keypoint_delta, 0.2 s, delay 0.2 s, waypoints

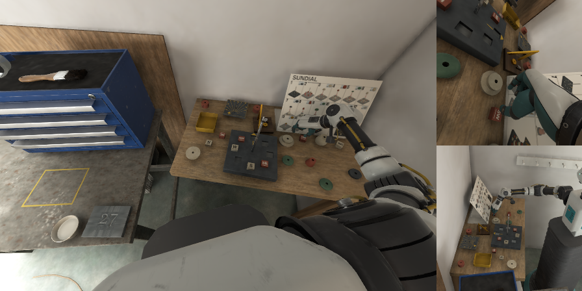R 421 606 497, 13 97 21, -86 0 52, 27, tips 15 18 124, 15 76 125, 7 44 74, -10 40 66, -21 39 59. Base. Camera 679, 0 82 57, 100 0 0

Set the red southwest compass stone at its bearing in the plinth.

R550523503492498521494497503t500499500i500500500m500500499r500500500l500500499 B500500500
